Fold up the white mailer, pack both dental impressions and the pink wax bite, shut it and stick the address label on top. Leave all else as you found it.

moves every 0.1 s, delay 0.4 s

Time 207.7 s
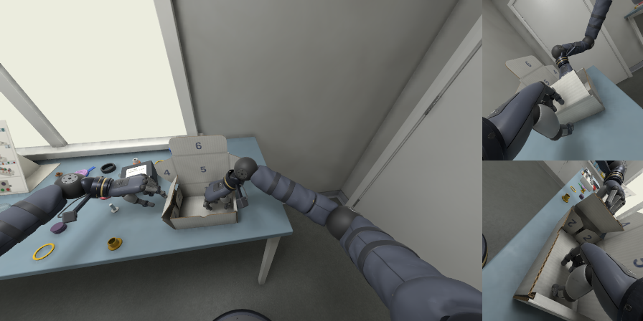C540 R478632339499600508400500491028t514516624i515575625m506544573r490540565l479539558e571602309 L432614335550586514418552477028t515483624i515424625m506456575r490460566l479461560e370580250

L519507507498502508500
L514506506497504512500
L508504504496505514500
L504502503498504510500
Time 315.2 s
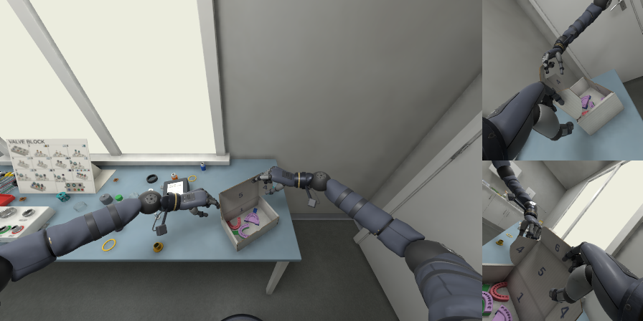C540 R520627361436575515427434517043t515507624i515587626m506543574r490540566l479539560e610601285 L472639340541590517417544466026t515482624i515425625m507456574r490459566l479461559e381586269

hold
hold
Li500500501
R499500500
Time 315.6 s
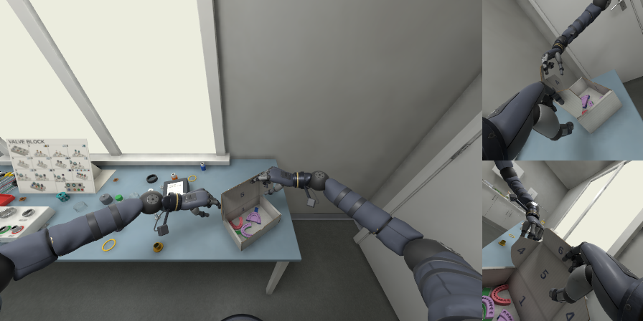C540 R520627360436575515427434517043t515507624i515587626m506543574r490540566l479539560e610601285 L473639340541590517417544466026t515482624i515424625m507456574r490459566l479461559e381586269

Li500501500
hold
hold
hold
R515501486 L487501486500500501500t499496501i500504500
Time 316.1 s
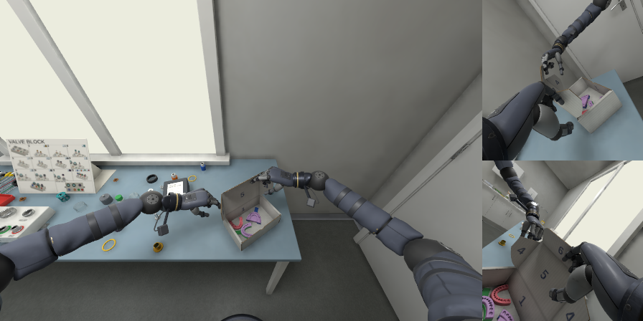C540 R520627360436575515427434517043t515507624i515587626m506543574r490540566l479539560e610601285 L473639340541590517417544466026t515482624i515424626m507456574r490459566l479461559e381586269

R531503472500501501500 L475501473500499502500
R541502467501503503500e531492459 L482502468501495505500t500499500i500502500
R541500471502505506500e526492459 L499502472502492507500t501493499i501508499m500500499r500500499l500499499
R533500483502505506500e516498467 L507502481501493507500t500499500i500501500m500500501r500500501l500499500
R522501493501504504500e506504477 L509501489501496505500m500500501l500500501
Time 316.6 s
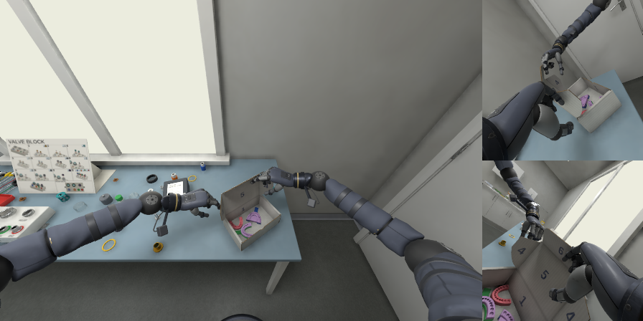C540 R522627358435575514427434517043t515507624i515587626m506543574r490540566l479539560e612601283 L471639337541590517417544466025t515481624i515426626m507456574r490459566l479461559e380586266

R515501497501503503500e501507483 L509502492500497503500
R513500496501503503500e500507484 L508501492500496503500e501513495
R514499494501503503500e499507484 L506501491501495504500e502519491
R515498496501503504500e497508486 L508501490502495505500
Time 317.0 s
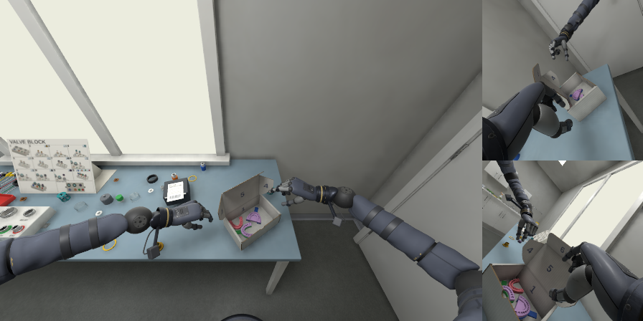C540 R539627348432570521433428520043t515507624i515587626m506543574r490540566l479539560e623599266 L467640327530593522416537459017t515476624i515432625m507456574r490459566l478461559e373574265

R519499508501503504500e492513494 L514504485502492508500
R521498522501503503500e489513506 L520506482503489511500
R517496536e486509524 L522505481503487512500
R511495541e486503534 L523505483503488512500
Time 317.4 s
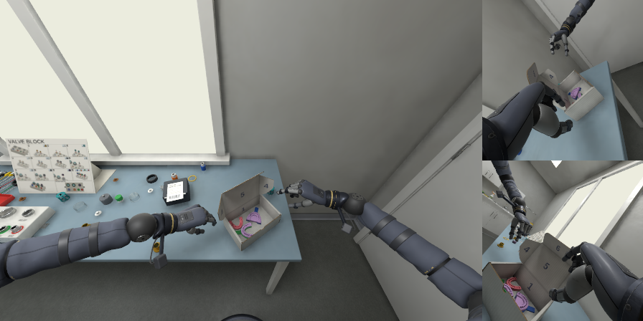C540 R545627346430566525437425522043t515507624i515587626m506543574r490540566l479539560e623602259 L471641323524594524417533455019t515477625i515430626m507456575r490459566l478461560e375581261

R505497527e491500525 L526508492502491512500
R501499510500500500500 L530511502501494512500
L535514513499498513500
L537517519498500513500
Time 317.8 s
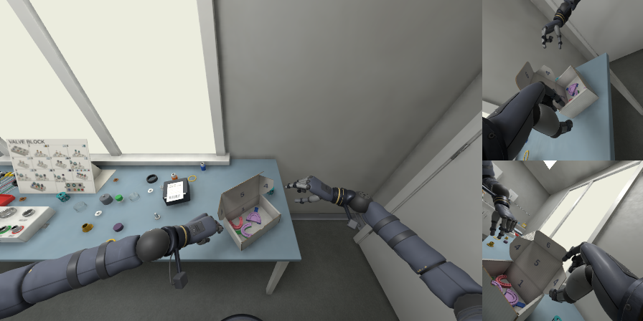C540 R552626357428563528441423523043t515507624i515587626m506543574r490540566l479539560e617606266 L479643315505595529421522443019t515477625i515430626m507456575r490459566l478461560e383599260

L531521520498501510500
L521525514498501506500
L509528507499501503500
L502527501
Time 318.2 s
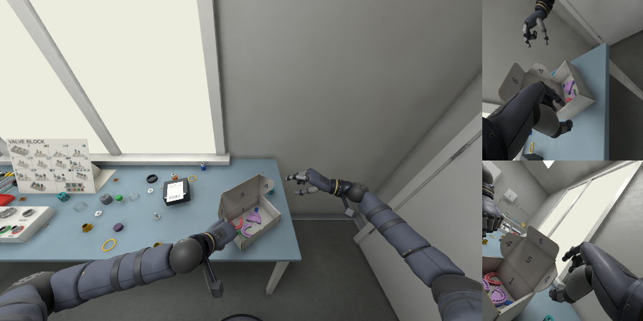C540 R553625361428563528441423523043t515507624i515587626m506543574r490540566l479539560e616606269 L491648318486595529422508438019t515477625i515430626m507456575r490459566l478461560e403610273

L499517499
hold
hold
hold
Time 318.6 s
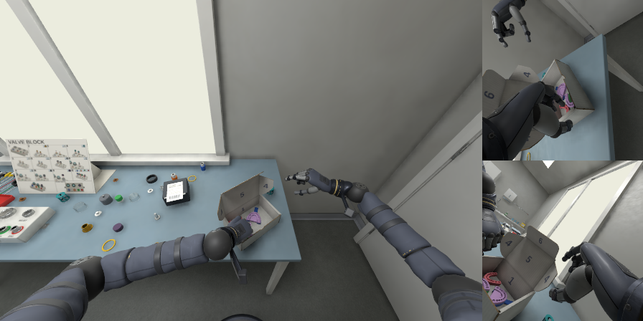C540 R553625361428563528441423523043t515507624i515587626m506543574r490540566l479539560e616606268 L498658323479594527421500438019t515477625i515430626m507456575r490459566l478461560e411612276

hold
hold
L500499499
hold
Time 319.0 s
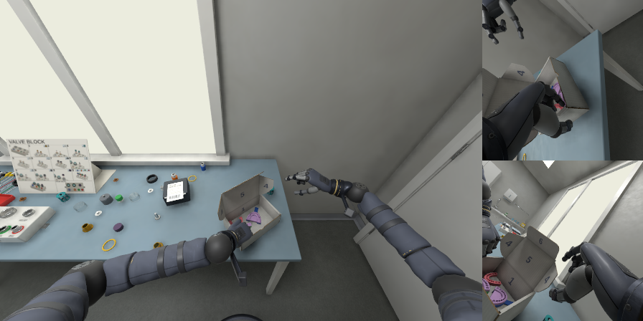C540 R553625361428563528441423523043t515507624i515587626m506543574r490540566l479539560e616606268 L498662323479594527421500438019t515477625i515430626m507456575r490459566l478461560e411614274

hold
Lt500498500i500501500
Lt500494500i500506500
hold
Lt500494500i500506500
Lt500495500i500506500
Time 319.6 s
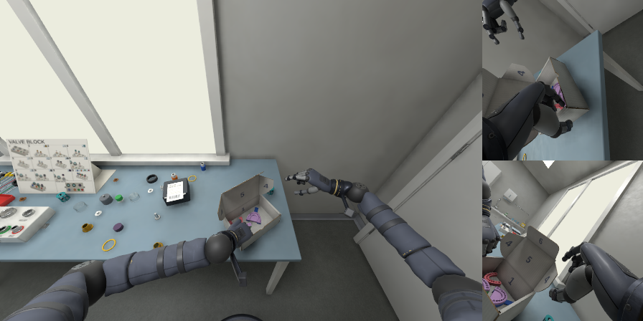C540 R553625361428563528441423523043t515507624i515587626m506543574r490540566l479539560e616606268 L498662322479594527421500438019t515477625i515430626m507456575r490459566l478461560e411614274

Lt500495500i500506500
Lt500495500i501506500
Lt500495500i501506500
Lt500494500i501506500
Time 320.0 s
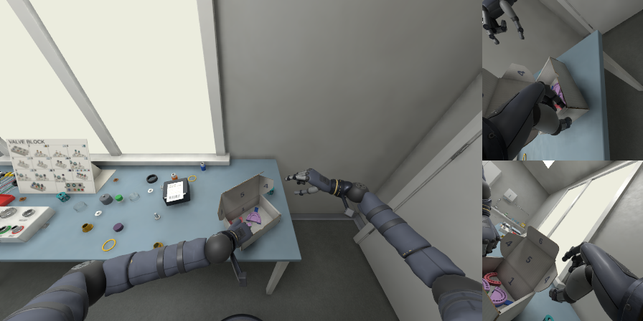C540 R553625361428563528441423523043t515507624i515587626m506543574r490540566l479539560e616606268 L498662322479594527421500438008t515470625i515437626m507456575r490459566l478461560e411614274

Lt500496500i500502500
Lt500494498i501507498m500500499r500500499l501500499
Lt501489496i502512495m500500497r500500497l501500497
Lt502485494i503516493
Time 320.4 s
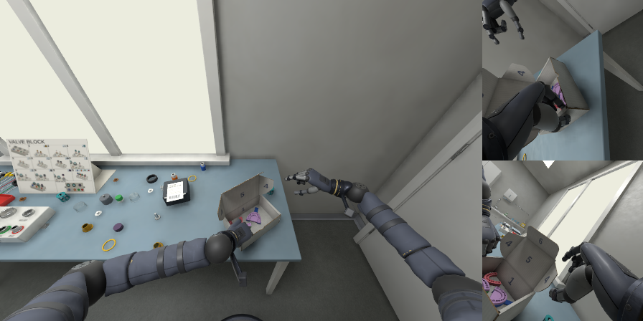C540 R553625361428563528441423523043t515507624i515587626m506543574r490540566l479539560e616606268 L498662322479594527421500438001t515465625i516442626m507456575r490459566l478461560e411614274

Lm500500497r500500497l501500497
Lt501484494i502516494m500500497r500500497l501500497
Lm500500497
Lm500500497r500500497l500500498
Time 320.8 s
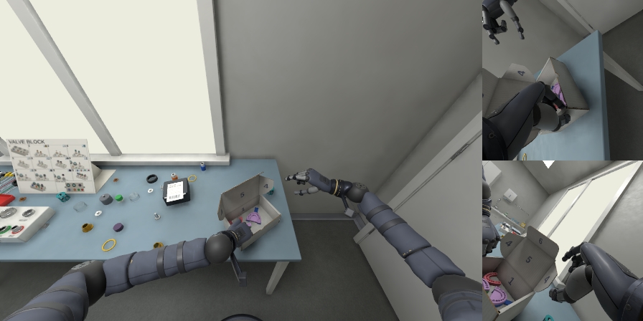C540 R553625361428563528441423523043t515507624i515587626m506543574r490540566l479539560e616606268 L498662322479594527421500438000t515464625i517444626m507456572r490460564l479461557e411614274

Li503516494m500500497r499500497l500500498
L494500502500504500500
L485500505500510500500m500500497r500499497l500499498
L479500507500513500500e472478504
L477500508500514500500m500500497r500499498
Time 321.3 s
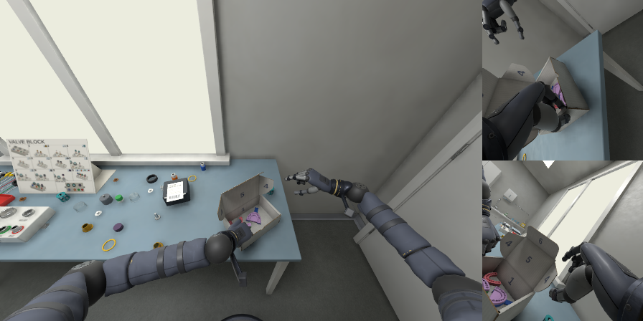C540 R553625361428563528441423523043t515507624i515587626m506543574r490540566l479539560e616606268 L498662322479594527421500438000t515464624i516444626m507456568r490460560l479461554e411614274

L477500508500515500500
L478500508499515500500t501485495m500499498r499499499l500499499
L478501507499515500500
L478501508500514500500
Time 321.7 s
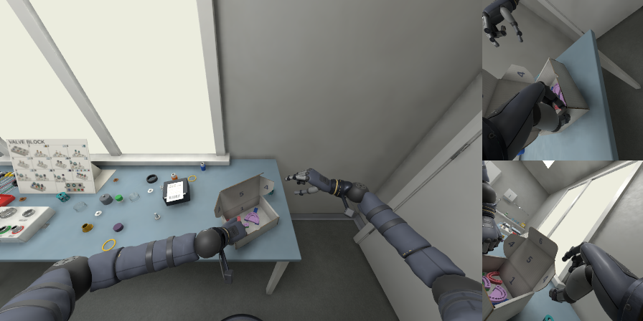C540 R553625361428563528441423523043t515507624i515587626m506543574r490540566l479539560e616606268 L492662325483594530413500450000t515463624i516444626m507456565r490459557l479460552e404609275

L478501508500514500500
L477501508499515500500
L477501508499515500500
L477501508499514500500
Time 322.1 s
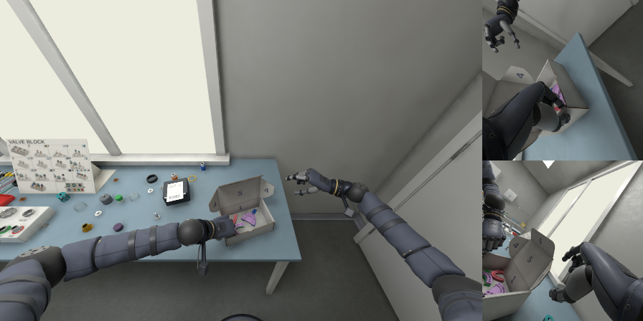C540 R553625361428563528441423523043t515507624i515587626m506543574r490540566l479539560e616606268 L482662328491594533404500473000t516463624i516444626m507455563r490458556l478459551e392595277

L477501509500514500500
L476501509500514500500e495480504
L483501507500511500500e496495498
L493501502
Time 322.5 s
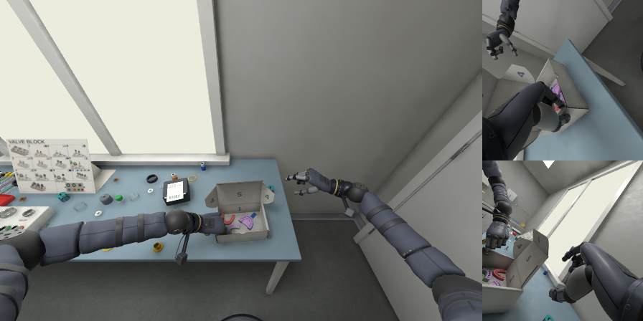C540 R553625361428563528441423523043t515507624i515587626m506543574r490540566l479539560e616606268 L473662331498594534400500494000t515463624i516444626m507455563r490458556l478459551e388582281

L499501500
hold
hold
L501501499500497501500
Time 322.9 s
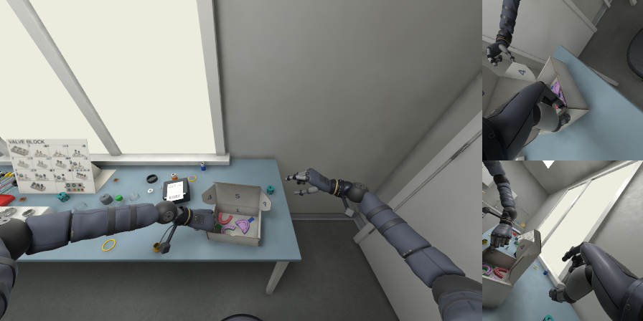C540 R553625361428563528441423523043t515507624i515587626m506543574r490540566l479539560e616606268 L467662334504594534400501508000t515463624i516444626m507455563r490458556l478459551e386577281

L502501497500492501500
L503501496499488501500
L505501495499487501500
L504501496500490501500t503484495r500499499l500499500
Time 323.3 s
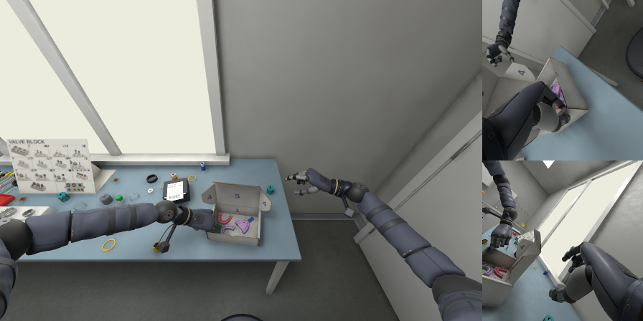C540 R553625361428563528441423523043t515507624i515587626m506543574r490540566l479539560e616606269 L467662334502594534400500507000t515464624i517444626m507455563r490458556l478459551e386577281

hold
hold
Lt505485495i502514495
Lt502493498i501507498
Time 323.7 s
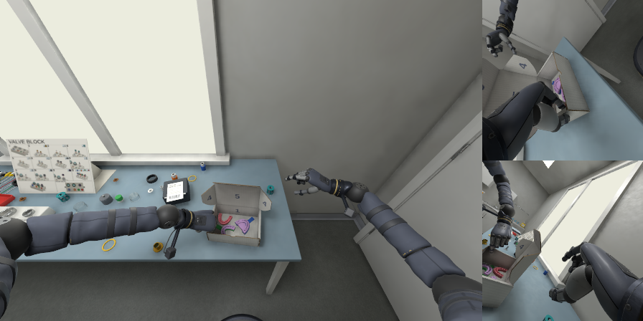C540 R553625361428563528441423523043t515507624i515587626m506543574r490540566l479539560e616606268 L468662333496594534400499492000t514464624i517445626m507455563r490458556l478459551e386577281

Lt499500500i500499500
L500501500t500501500i500498500
Lt500502500i500497500
Lt501503500i500496500
Lt501508499i499491499m500501503r500502502l500501502
Lt501515499i499484499m500500504r500501504l500501503
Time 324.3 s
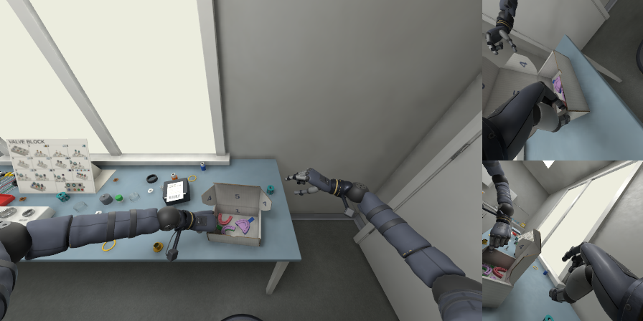C540 R553625361428563528441423523043t515507624i515587626m506543574r490540566l479539560e616606269 L468662333495594534401498490001t514465625i517445626m507455563r490457556l478458551e386578280

Lt501512500i499486500m500501508r500503505l501502505
Lm500501507r500501506l501501503
Lm499500506
Lm499500504r500499503l501501503
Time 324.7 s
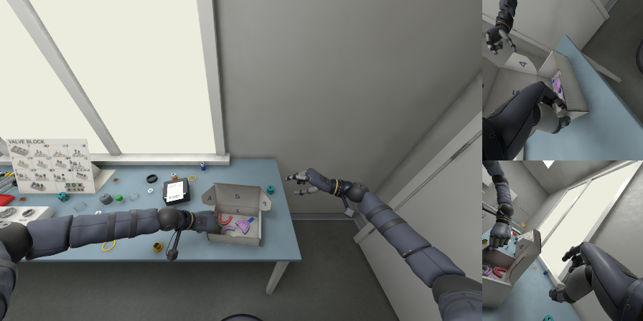C540 R553625361428563528441423523043t515507624i515587626m506543574r490540566l479539560e616606268 L468662333495594534401498490007t514469625i516439626m507455563r490458556l478458551e386579280

Lr500500502
Lm500500501r500500502
Ll500500502
Lr500500501
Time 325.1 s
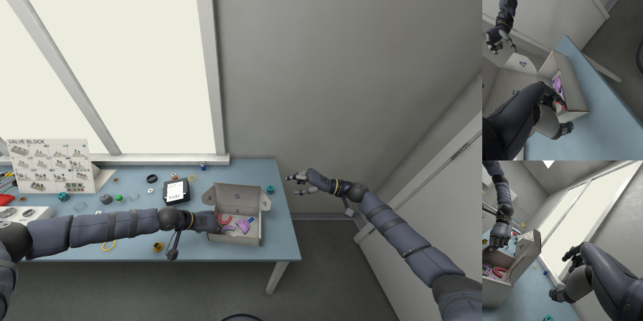C540 R553625361428563528441423523043t515507624i515587626m506543574r490540566l479539560e616606268 L468662333495594534401498490025t515481625i515426626m506456572r490460563l478460556e386579280

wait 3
L499491500500504500500
L497479499500510499500
L490473502499512497500
L482476505497508494500e486489487
L476479508495505492500e483506477
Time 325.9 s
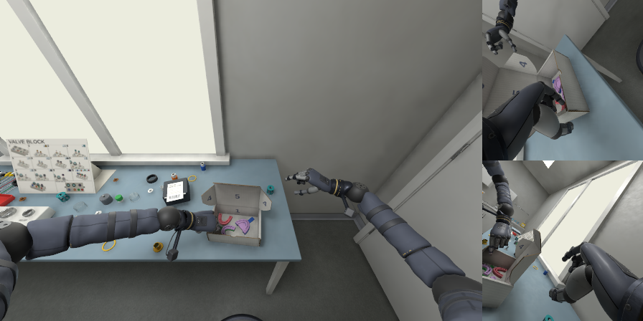C540 R553625361428563528441423523043t515507624i515587626m506543574r490540566l479539560e616606268 L468662333495594534401498490026t515481625i516425626m506456574r490460566l479461560e386579280

L466480511492503489500
L460479517490501486500
L465481525488500484500
R498500500 L476485532488501485500
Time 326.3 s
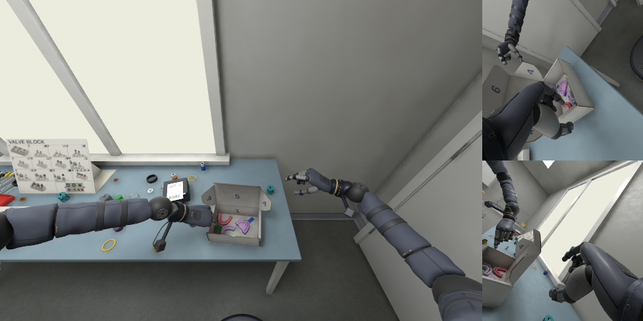C540 R553625361428563528441423523043t515507624i515587626m506543574r490540566l479539560e616606268 L463652334505595531400504504026t515481625i516425626m506456574r490460566l479461560e380571277

R484501498500502500500 L488489538488503487500
R467501495499504500500 L495492541489504488500
R456501492499506500500e496508492 L505494538490503490500
R452500490500506500500e495507495 L517496532492502493500e547514535
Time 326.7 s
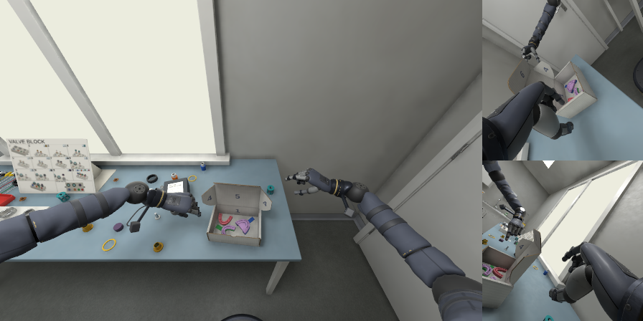C540 R553625361428563528441423523043t515507624i515587626m506543574r490540566l479539560e616606269 L450644340522595519403522504026t515481625i516425626m506456574r490460566l479461560e379576272

R463499492500505500500 L518497521495502496500e537512523
R483499496 L510500508
hold
hold
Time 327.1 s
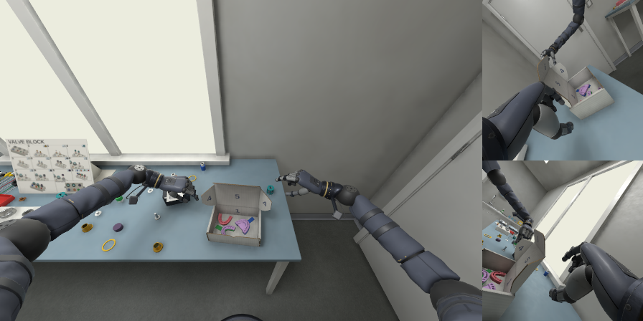C540 R539625358430564532442423527043t515507624i515587626m506543574r490540566l479539560e614609266 L449640357542591502409542503026t515481625i516425626m506456574r490460566l479461560e397583289

hold
hold
hold
L500501500
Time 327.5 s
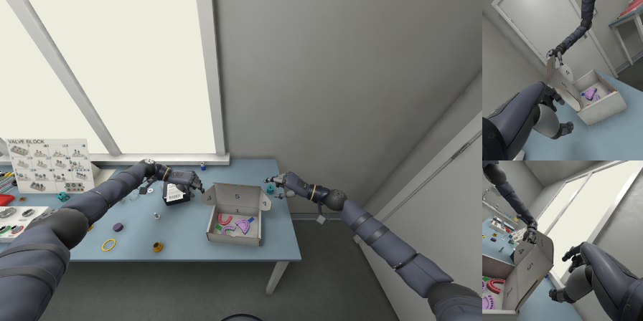C540 R531625357431564534443423529043t515507624i515587626m506543574r490540566l479539560e614610266 L453639361544590498410544503026t515481625i516425626m506456574r490460566l479461560e402585292

R500500500 L500501500
hold
hold
R500500500500499500500
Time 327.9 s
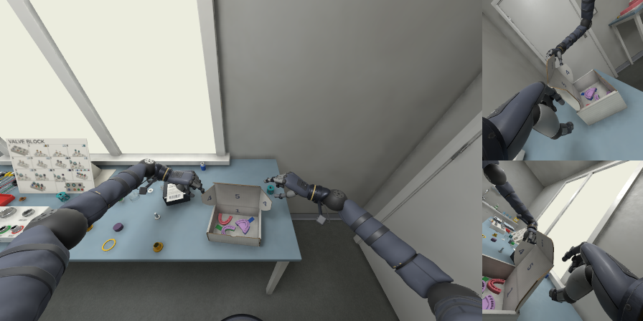C540 R532625357431564534443423529043t515507624i515587626m506543574r490540566l479539560e614610266 L453639361544590498410544503026t515481625i516425626m506456574r490460566l479461560e402585292

R497501501497494502500
R493502501494488503500
R490502501492485504500 L501499499
R490502501491485504500 L502499498500499500500
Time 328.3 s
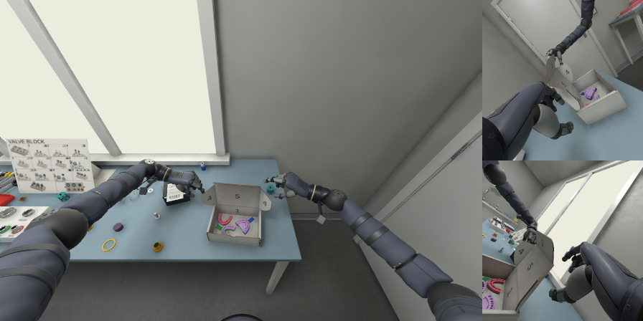C540 R532625357431564534443423529043t515507624i515587626m506543574r490540566l479539560e614610266 L453640361544590498410544503026t515481625i516425626m506456574r490460566l479461560e402585292

R490501500491490503500 L503499496
R490501498492496502500 L504499494
R491500495493502501500 L507499492
R491500495494507500500 L508499490
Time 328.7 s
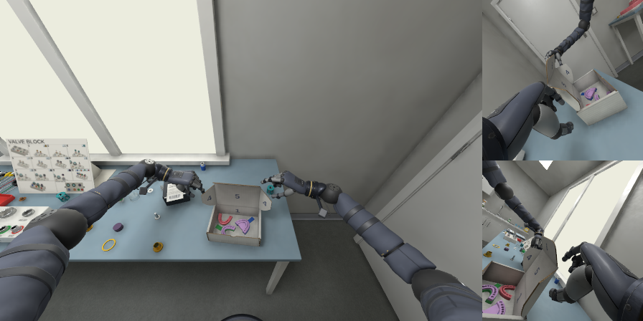C540 R528626357424563516442423526043t515507624i515587626m506543574r490540566l479539560e610610272 L453639360544590498410544503026t515481625i516425626m506456574r490460566l479461560e402585291

R491500495495509499500 L509499490
R490500495496509498500 L509499490i499500500
R490500495497508497500 L509500490
R490501496498507496500e510490498 L509500491i499499500
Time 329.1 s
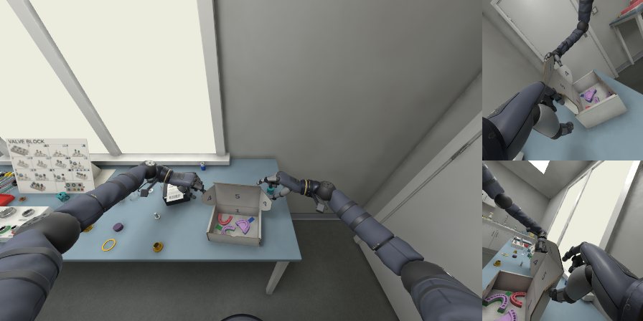C540 R524626355422562507444425535043t515507624i515587626m506543574r490540566l479539560e608610275 L456639357544590499410544502025t515481625i516426626m506456574r490460566l479461560e398585289

R490500497499504496500t500501500e508489503 L510500493
R491500497500502496500e505491505 L509500495
R491501497500501495500e503494506 L509500495
R491500497501500495500e503494506 L508500496i500498500
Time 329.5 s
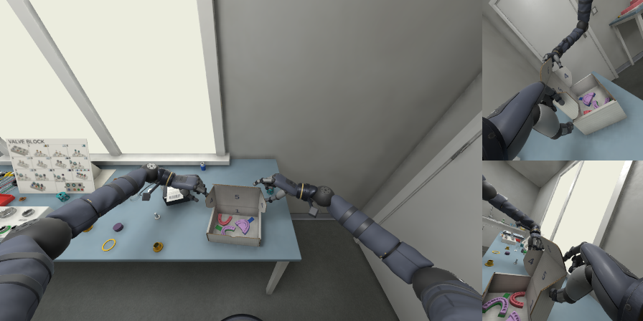C540 R520627353426566513445429545044t515506624i515587626m506543574r490540566l479539560e612608273 L460639353544590499410544502025t515481625i515426626m506456574r490460566l479461560e395586286

R494500498e501496505 L505500497
Li500497500
Rt501502501
hold
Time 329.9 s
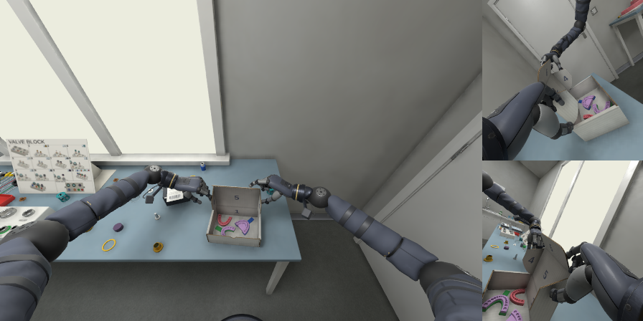C540 R517627352430570514442433546044t514506624i515587626m506543574r490540566l479539560e613606274 L463639352544590499410544502025t515481625i515427626m506456574r490460566l479461560e395586285

R499501499500499500500 L501500499i500496500
R498504492503494501500t502502500 L500504493500499501500
R497507485507489502500t502500500i500499500 L499507488
R497508480508486503500t501506500i500493500m500500499r500500498l500501499 L498510484500499500500
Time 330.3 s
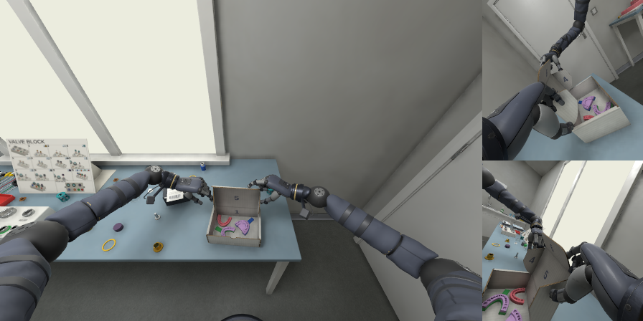C540 R516627352431571514440433545044t514506624i515587626m506543574r490540566l479539560e614604276 L464639351544590499410544502025t515481625i515426625m506456574r490460566l479461560e395587285

R497508479509485504500t500505500i500492500m500500497r500500497l501501498 L498509485
R497509480509485503500t500506500l501500497 L498510485500499500500
R497510481508485502500t500507500i501493500m500500497r500500497l500500497 L498510487
R498511482506485501500i501493500m500500497r500500497 L499510488500499500500e493501492
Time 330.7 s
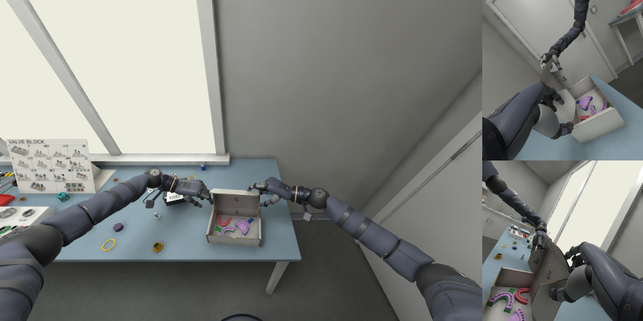C540 R515629347428569510437429532043t515507625i515586625m506543574r490540566l479539559e611609273 L463642347544590499410544501026t515481625i515424625m506456574r490460566l479461560e392588282

R498512484505486500500t500505500i501495500m500500497r500500497l500500498 L499510490i499499500
R498513487505487499500t500503500i501497500m500500497r500501498l500501498 L499511491
R498513488504488499500t500501500i501498500 L499511492i499499500
R499513490502488498500t499500500m500500501r499501501l500500501 L499511494
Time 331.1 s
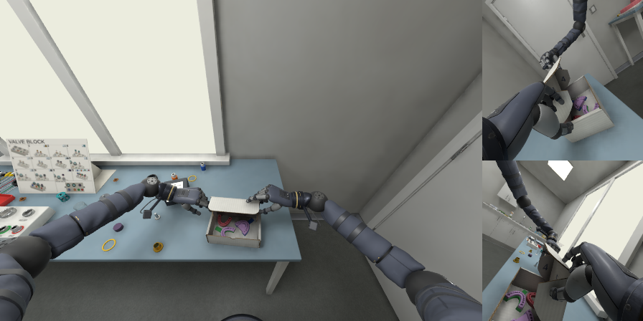C540 R514632340425566503435425512039t515509625i515583625m506543571r490540563l479539556e608612272 L463645342544590500410544500026t515481625i515424625m506456574r490460566l479461560e389589278

R499514493501489497500i500499500m500500503 L499511496i500499500
R498514495500489497500t501500500r500500502l501499502e492497515 L500511497i500499500
R497513495500489497500t501500500i500501500m500499503r500500502l501500502 L500509497i500499500
R498508497500493498500m500499503r500500502 L500505498
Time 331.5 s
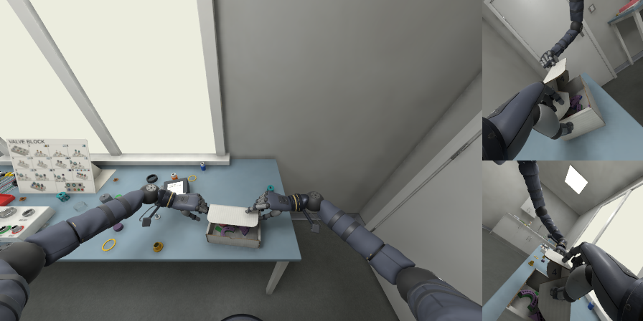C540 R514637333426566493434425493039t514509625i515583625m506544567r490541560l478540555e604614275 L462650338544590500410544500026t515481625i515425625m506456574r490460566l479461560e388591275

Rt501501500i500499500
Rt501499500i500502500m500500503r500500501l500500501 Li500498500
Rt501498500i500503500m500499504r500500502l500500502
R499502501m500499505 L498498502500500501500
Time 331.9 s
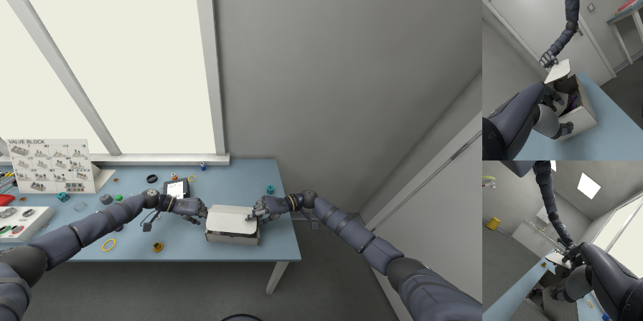C540 R514641330429569484433428483040t514508625i515583625m506544569r490541563l479540557e602613279 L462654336544590500410544499025t515481625i515426625m506456574r490460566l479461560e388592274

Rm500500504 L486487509500500504500
Rm499501504r500499501l500499501 L475475517500500508500i500497500
Rm499501504 L480469522500501513500
L495470522498501517500i500499500e503467523
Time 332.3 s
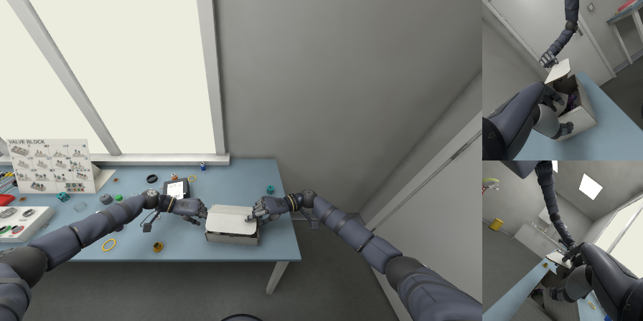C540 R514641330430569483433428483042t515507625i515586625m507542572r490541565l479540559e602613280 L462654337543590500410543499025t515481625i515426625m506456574r490460566l479461560e388592274

Rm500501502 L509472522498501518500i500501500e511467529
L519476521498500517500i500502500e518471531
Rm500501500 L532486517498500515500
L542496513498500512500
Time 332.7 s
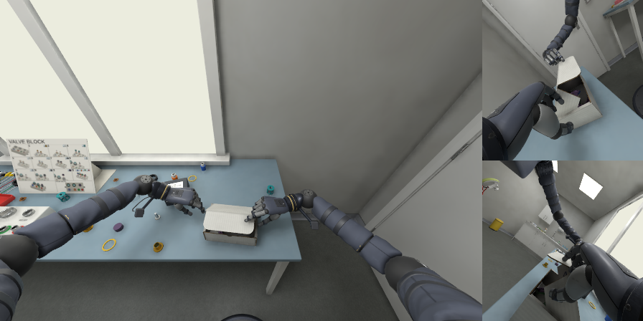C540 R514642330430569483433428483044t515507625i515587625m506543576r490540566l478539560e602613280 L454643344528596499404528500026t515481625i515423625m506456574r490460566l479461560e387582280

Rm501500499 L550504509498501509500
Ri500498500 L553510506498501508500e542498526
Rm501499499 L553516500499502505500e541502522
R500500500500501499500m500499499 L549520495500502502500e536508515
